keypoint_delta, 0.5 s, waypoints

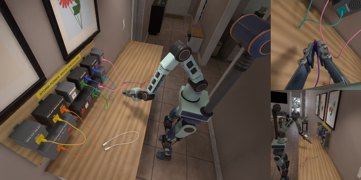R -29 838 777, -59 57 58, -24 -80 55, 10. Base. Camera 992, 5 71 70, 100 -7 0

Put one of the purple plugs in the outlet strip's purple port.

R421547381484409553497420530 B500500500
